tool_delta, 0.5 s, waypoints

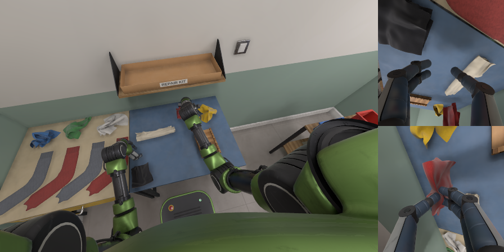R -29 724 575, -10 91 41, 4 42 -91, 0, tips 0 -9 145, 12 4 147, -12 3 147. L -312 776 298, 21 97 14, -55 0 83, 38, tips 0 28 146, 12 -27 147, -12 -27 147. Base. Camera 1669, 0 85 53, 100 0 0

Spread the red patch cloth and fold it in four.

R495449540505499489500t500528483i500477487m500478487 L501501500500500500501t500500500i500500500m500499500 B500499500
